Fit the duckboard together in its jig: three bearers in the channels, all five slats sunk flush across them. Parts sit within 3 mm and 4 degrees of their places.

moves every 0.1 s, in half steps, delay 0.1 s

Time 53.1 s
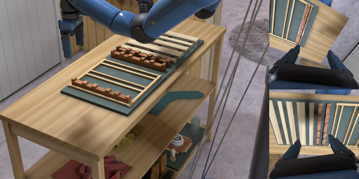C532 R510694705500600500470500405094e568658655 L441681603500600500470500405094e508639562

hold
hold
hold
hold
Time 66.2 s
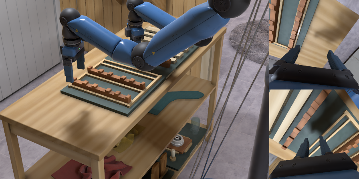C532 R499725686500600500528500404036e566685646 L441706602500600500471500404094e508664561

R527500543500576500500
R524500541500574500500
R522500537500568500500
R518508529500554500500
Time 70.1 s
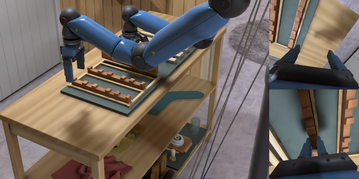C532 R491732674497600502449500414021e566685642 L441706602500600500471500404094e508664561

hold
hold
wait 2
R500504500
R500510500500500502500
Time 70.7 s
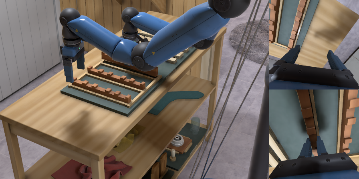C532 R491733674496600502449500414021e566686641 L441706602500600500471500404094e508664561

R502512498
R502512498
R504508498502500500500
R506504498
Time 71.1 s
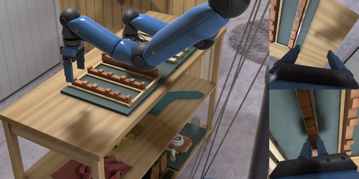C532 R491736674495600502449500414021e567686641 L441706602500600500471500404094e508664561

R504506498500500498500
R502512498498500496500
R500516500496500494500
R500514500
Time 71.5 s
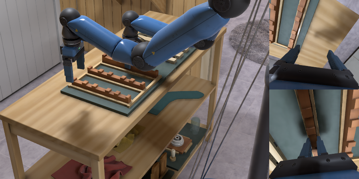C532 R491738673497600502449500414021e567686641 L441706602500600500471500404094e508664561

hold
R500506500500500500500
hold
hold
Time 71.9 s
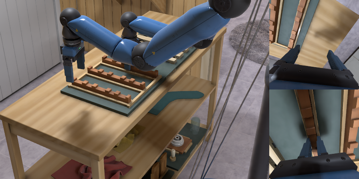C532 R491739673499600501449500414021e565685642 L441706602500600500471500404094e508664561

R500494500
R500482500
R500474500
R502472500
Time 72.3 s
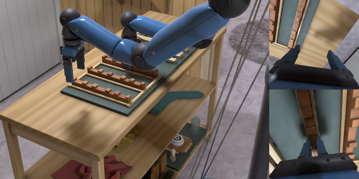C532 R491737673499600501449500414021e565685642 L441706602500600500471500404094e508664561

R502476500
R500482500
hold
R500496500
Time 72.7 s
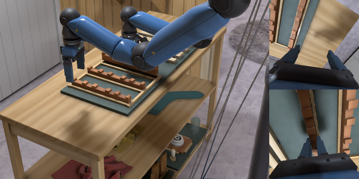C532 R491733673499600501448500414021e565685642 L441706602500600500471500404094e508664561

R500498500
hold
hold
R498502500502500504500
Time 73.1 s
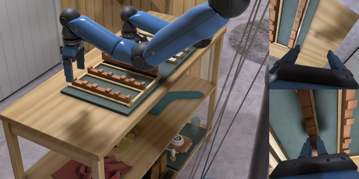C532 R491732674499600501448500414021e565685642 L441706602500600500471500404094e508664561

R498504500504500508500
R498504500504500508500
R498504500504500506500
R500508500
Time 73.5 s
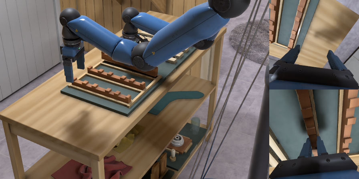C532 R491733674495600503448500414021e567686641 L441706602500600500471500404094e508664561

R500512500
R502514500
R502512500
R504508498
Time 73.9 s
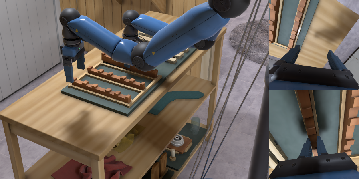C532 R491736674494600504449500414021e568686641 L441706602500600500471500404094e508664561

R508504496
R506506496498500500500
R502512500498500498500
R500516500498500496500
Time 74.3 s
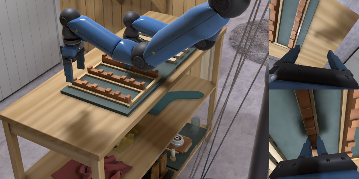C532 R491738673495600503449500414021e568686641 L441706602500600500471500404094e508664561

R498516500498500496500
hold
hold
hold
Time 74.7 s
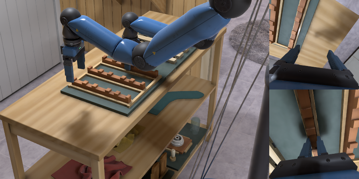C532 R491739673497600502449500414021e566685641 L442705602500600500471500404094e508664561

hold
R498504502
R498500502500500498515
hold
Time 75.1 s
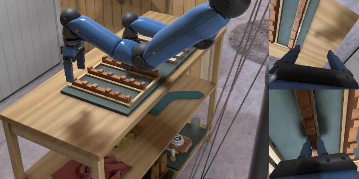C532 R491739673497600502449500414021e566686641 L441706602500600500471500404094e508664561

hold
hold
R502494498
R502472498
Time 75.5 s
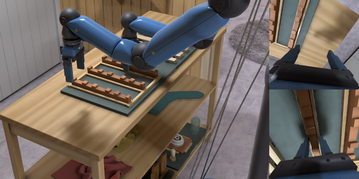C532 R491739674498600502449501414036e566685642 L441706602500600500471500404094e508664561

R502450502500500500508
R509442512
R521448523
R543470546
